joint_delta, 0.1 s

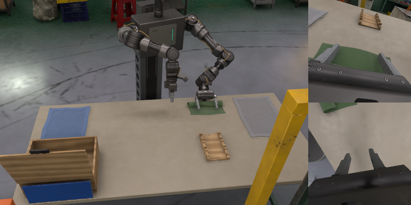R joints 114 14 -119 88 -68 14 91, 606 -159 117, 16 -6 -98, 94 -30 17, 51. L joints 58 27 -85 97 9 -52 -110, 690 69 30, 89 -29 -36, -31 -95 0, 109. Torso joints 641. Base. Camera 1887 -866 1259, -71 32 -63, 41 91 1

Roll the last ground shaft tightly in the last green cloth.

L498518478544557480466500 B500500500
